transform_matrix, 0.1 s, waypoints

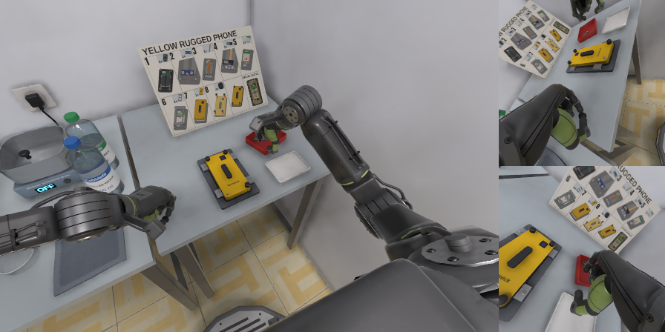R 520 -263 79, 0 0 -100, 99 10 0, 24, tips 17 19 106, 16 74 108, 6 43 74, -10 40 66, -22 39 59. L 410 61 40, -1 0 -100, -78 63 1, 3, tips 18 -33 107, 19 -58 108, 7 -44 66, -10 -42 58, -21 -41 53. Base. Head -23 49. Camera 94 -30 538, 60 -26 -75, -39 -92 0
right matrix: -0.101 0.995 0.001 0.520 0.995 0.101 0.003 -0.263 0.003 0.001 -1.000 0.079; gripper: 0.024; thumb: 0.017 0.019 0.106; index: 0.016 0.074 0.108; middle: 0.006 0.043 0.074; ring: -0.010 0.040 0.066; little: -0.022 0.039 0.059
left matrix: -0.629 -0.777 -0.012 0.410 -0.777 0.629 0.000 0.061 0.008 0.009 -1.000 0.040; gripper: 0.003; thumb: 0.018 -0.033 0.107; index: 0.019 -0.058 0.108; middle: 0.007 -0.044 0.066; ring: -0.010 -0.042 0.058; little: -0.021 -0.041 0.053
base: 0.000 0.000 0.000
head: -0.403 0.854

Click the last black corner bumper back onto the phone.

right matrix: -0.101 0.995 0.000 0.520 0.995 0.101 0.004 -0.263 0.004 0.001 -1.000 0.079; gripper: 0.025; little: -0.021 0.039 0.059
left matrix: -0.624 -0.782 -0.014 0.413 -0.782 0.624 0.001 0.016 0.008 0.012 -1.000 0.050; gripper: 0.001; thumb: 0.018 -0.034 0.106; index: 0.019 -0.054 0.106; little: -0.021 -0.040 0.053
